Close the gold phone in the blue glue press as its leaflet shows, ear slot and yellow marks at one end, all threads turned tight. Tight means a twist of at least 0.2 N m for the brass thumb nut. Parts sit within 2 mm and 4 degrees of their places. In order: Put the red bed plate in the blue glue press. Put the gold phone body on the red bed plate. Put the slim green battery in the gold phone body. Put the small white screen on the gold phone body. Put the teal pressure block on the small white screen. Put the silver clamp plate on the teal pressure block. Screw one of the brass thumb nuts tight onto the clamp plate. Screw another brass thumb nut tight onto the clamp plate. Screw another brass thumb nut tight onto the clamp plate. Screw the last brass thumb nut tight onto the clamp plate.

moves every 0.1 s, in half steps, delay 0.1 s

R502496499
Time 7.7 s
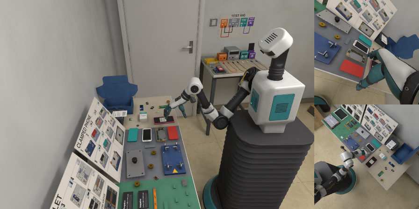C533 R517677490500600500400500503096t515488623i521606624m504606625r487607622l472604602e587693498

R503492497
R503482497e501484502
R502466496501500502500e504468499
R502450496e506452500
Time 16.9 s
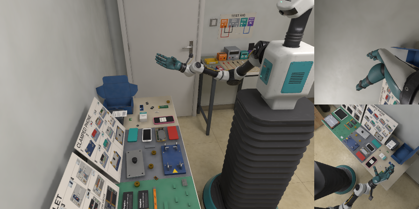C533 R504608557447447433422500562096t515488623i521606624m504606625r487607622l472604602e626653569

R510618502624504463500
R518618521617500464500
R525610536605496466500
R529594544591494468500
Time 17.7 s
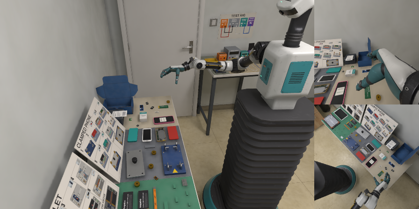C533 R512653569454570446411466531096t515488623i521606624m504606625r487607622l472604602e636637585

R506506508
hold
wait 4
R499496496
hold
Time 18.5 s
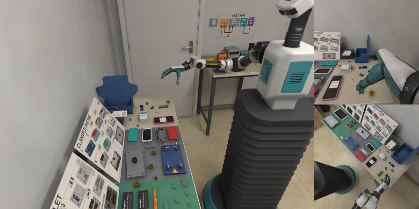C533 R513654571456573448410466528096t515488623i521606624m504606625r487607622l472604602e636636586

hold
hold
B500501503
B499503512
B498506525
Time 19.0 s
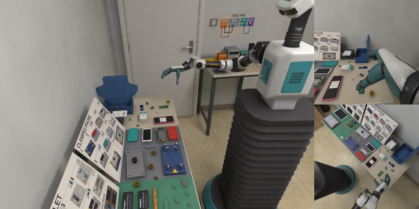C533 R512654570456573448410466528096t515488623i521606624m504606625r487607622l472604602e635636585

B496510538
B495513550
B494516561
B493518569
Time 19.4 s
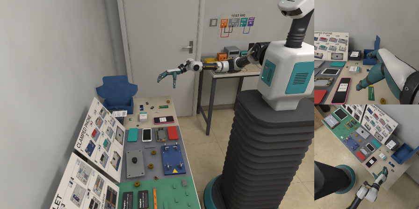C533 R503654549463573443407466517096t515488623i521606624m504606625r487607622l472604602e621636578

B492519575
B492519579
B492519578
B492519577
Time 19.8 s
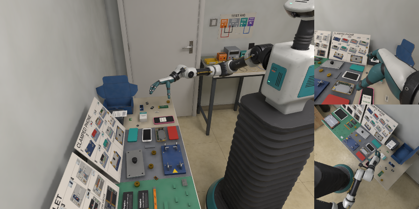C533 R494654514475573437406466499096t515488623i521606624m504606625r487607622l472604602e606636567

B492519573
B493517566
B495515557
B496512547
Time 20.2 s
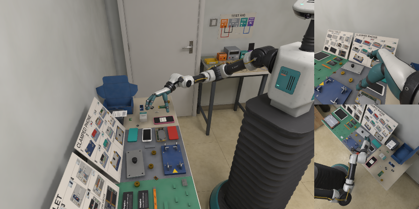C533 R492654470490574433409466477096t515488623i521606624m504606625r487607622l472604602e588636546

B497508534
B498505521
hold
hold
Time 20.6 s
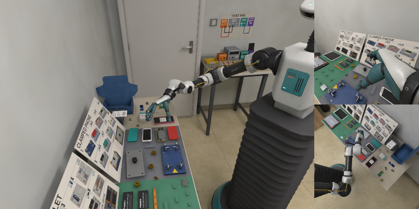C533 R494654454496573432411466469096t515488623i521606624m504606625r487607622l472604602e584636540

hold
hold
hold
hold
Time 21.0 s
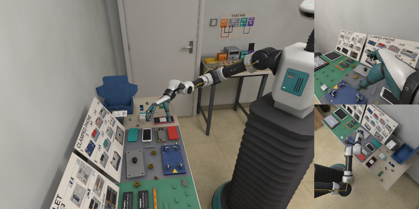C533 R493654454496573432411466469096t515488623i521606624m504606625r487607622l472604602e584636539

hold
Ri501500500r500487501l500497502
Ri502500500m501500500r500460494l502476507
Ri502500500m502500500r502440468l506444494
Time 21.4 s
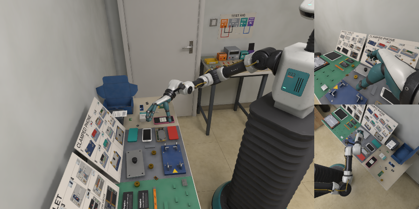C533 R494654454496573432411466469096t515488623i521606624m504606625r488603622l472604603e584636539

Rm502500500r503452451l507441464
Rr502479456l504466454
Rr501496477l501494469
Rl500501488
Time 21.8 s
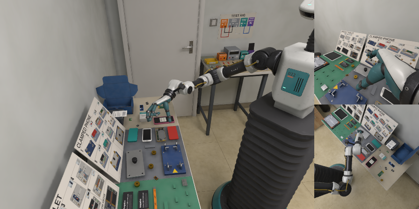C533 R494654454496573432411466469096t515488623i523606624m506606625r490540571l478538567e584636539

R502498499t500502501i500497501m500498500r500500497l501501495
R508508509507504499500t500512501i500485501m500488500
R518526524517510499500t500511501m500488500l500500499
R531544542529514497500t500513500i501490500m500488500
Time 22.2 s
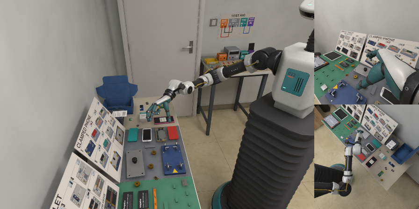C533 R494655454495574433411467470093t515492624i523599626m506602625r490540566l479539560e584636540

R540558553536518496500t500503500i501501500m500499500
R543564560540520495500t500516500i500493500m500492499r500501499l500500498
R543570560540522492500t500505500i500496500m500495500r500501500l501500500
R540570560542522491500m500495500
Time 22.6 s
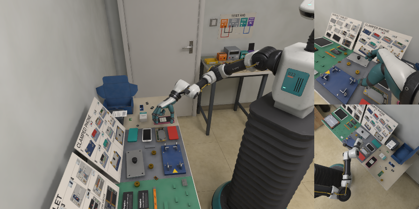C533 R501668467490589455406477475064t515509625i524587626m506589625r490540565l478539559e591632548

R540572560543522489500i500499500r500500501
R538568560541522489500m500499500
R538568557539522488500
R534560550535518489500
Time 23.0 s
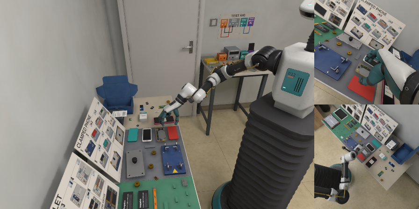C533 R508680478492597479402488484063t515508624i524586626m506587625r490541566l479539560e596637547

R528552539528514490500
R518540524519510494500i500501500
R509530511510504497500
R503518503
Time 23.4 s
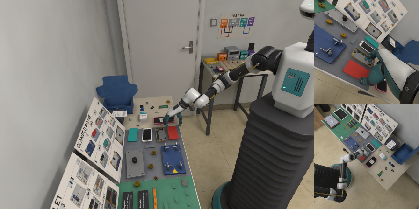C533 R514692488497600499400497493063t515508624i524586626m506586625r490541566l479539560e603648540

R500506500502500499500
hold
hold
hold
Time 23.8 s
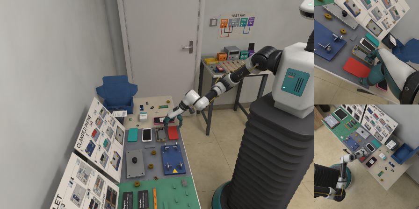C533 R514694488498600500400498493064t515508624i524586626m506586625r490541566l479539560e604649540

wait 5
R499498498
hold
hold
hold
R495512497
R490526495500498500500
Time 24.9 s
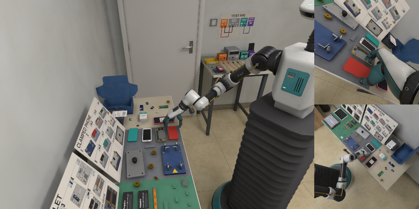C533 R513694488498600500400498493064t515508624i524586626m506586625r490541566l479539560e604649540

R492538494
R497540497
R500534497
R502524499
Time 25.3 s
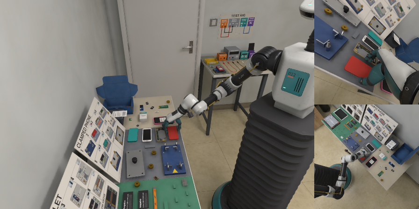C533 R512702488498600500400498492064t515508624i524586626m506586625r490541566l479539560e605654534

R500514497
R502512499
hold
hold
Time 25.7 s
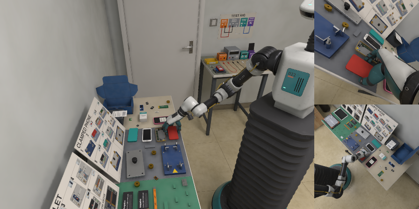C533 R512705488498600500400498492063t515508624i524586626m506586625r490541566l479539560e607656532

hold
Rt500505500i500496500m500495500
hold
Rt500505500i500496500m500495500
Rt499500500i500500499m501500500
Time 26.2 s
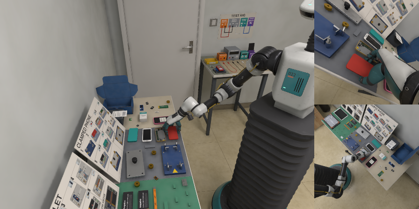C533 R512705488498600500400498492056t515511624i524582626m506582625r490541566l479539560e607656532

Rt500505500i500499500m500498500r500500499l500500499
Rt500509500i500496500m500496500r500500497l500500497
Rt501512499i499495500m500494499
Rr500500497l501500497
Rt501512499i500494500m500493499r500500497
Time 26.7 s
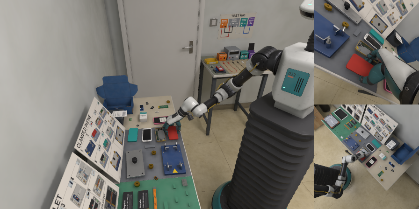C533 R512705488498600500400498492054t515513625i524582625m506582625r490540564l479539557e607656532

Rr500500497l501501498
Rr500500497l500500498
Rt500512499r500500497l500500498
R502484499
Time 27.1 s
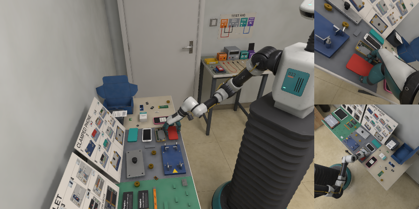C533 R512705488498600500400498492054t516513625i524581626m507581625r490540560l479540555e607656532

R500458497r500501497l500501498
R499430490
R499412477
R498420452r499501499l500501499
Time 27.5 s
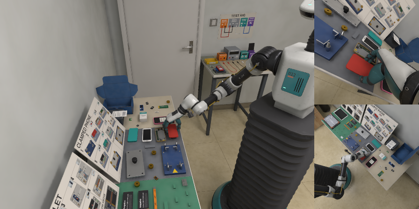C533 R512697487497600500400497492054t515513625i524581626m507581625r490541557l479540552e603652536

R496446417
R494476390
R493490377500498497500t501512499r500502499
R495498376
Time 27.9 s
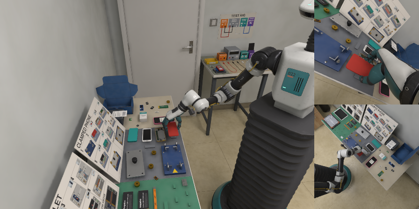C533 R511688474497600499400497493054t515513625i524581626m507581625r490542556l478541551e602662519

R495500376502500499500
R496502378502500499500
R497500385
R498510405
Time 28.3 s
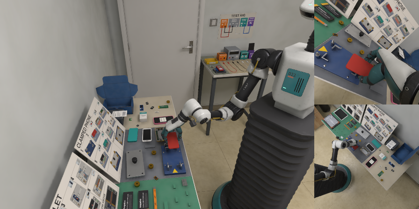C533 R510688447500600500400500492054t516513625i524581626m507581625r490543556l478541551e602668479

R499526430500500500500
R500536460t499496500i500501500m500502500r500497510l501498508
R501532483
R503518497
